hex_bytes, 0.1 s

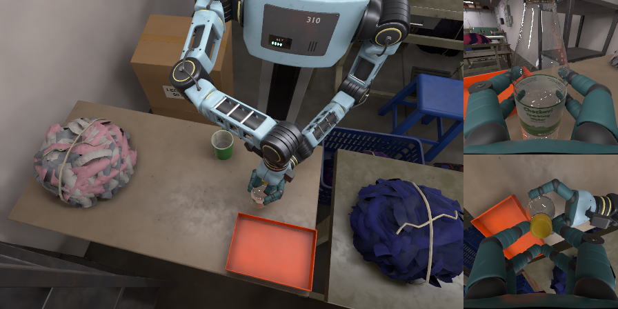R 92 699 262, 0 100 -1, 66 0 75, 26, tips 19 -20 131, 19 22 131, -19 7 127, -19 -7 127. L 69 809 265, -68 0 -74, -74 0 68, 47, tips 19 31 130, 19 -32 131, -19 -32 131, -19 32 131. Camera 914, -2 90 44, 100 2 0

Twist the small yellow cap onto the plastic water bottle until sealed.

8007F68078018028AAE7E800800800800800800800800800800800800800800800800800800B5D800800800800800800800800800800800800
